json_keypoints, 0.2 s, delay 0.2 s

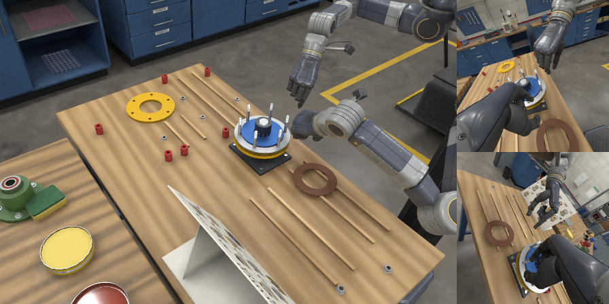R 479 10 191, 10 2 -99, 23 97 4, 11, tips 15 27 125, 15 63 126, 7 44 74, -10 40 66, -21 39 59. L 457 169 190, -23 -30 -93, -76 65 -3, 16, tips 15 -34 122, 15 -86 128, 6 -44 73, -10 -40 65, -21 -39 59. Base. Camera 646 995 896, 4 -72 -70, -100 -9 4
{"right": {"points": [466.6, 7.8, 310.5, 475.2, -5.4, 190.5, 482.3, 25.0, 191.7], "thumb": [14.9, 27.0, 124.7], "index": [15.2, 62.5, 125.7], "middle": [6.5, 43.9, 74.0], "ring": [-10.1, 40.0, 65.8], "little": [-21.5, 39.1, 59.2]}, "left": {"points": [483.7, 205.2, 301.4, 442.8, 180.6, 189.8, 470.3, 156.8, 190.9], "thumb": [15.4, -33.7, 122.5], "index": [15.0, -86.5, 128.3], "middle": [6.0, -43.5, 73.3], "ring": [-9.7, -40.4, 65.0], "little": [-21.1, -39.3, 58.7]}, "base": [0.0, 0.0, 0.000]}

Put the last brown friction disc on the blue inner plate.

{"right": {"points": [455.8, 16.9, 313.5, 454.6, 11.4, 193.2, 464.4, 28.8, 193.9], "thumb": [16.4, 45.7, 119.7], "index": [18.3, 45.3, 120.3], "middle": [6.5, 43.7, 71.6], "ring": [-10.1, 40.0, 63.8], "little": [-21.5, 39.1, 57.2]}, "left": {"points": [465.4, 243.3, 302.9, 428.0, 213.4, 191.3, 458.8, 193.2, 192.5], "thumb": [15.2, -30.9, 124.1], "index": [15.0, -80.0, 124.8], "middle": [6.2, -43.5, 74.8], "ring": [-9.7, -40.0, 66.7], "little": [-20.9, -39.3, 60.4]}}
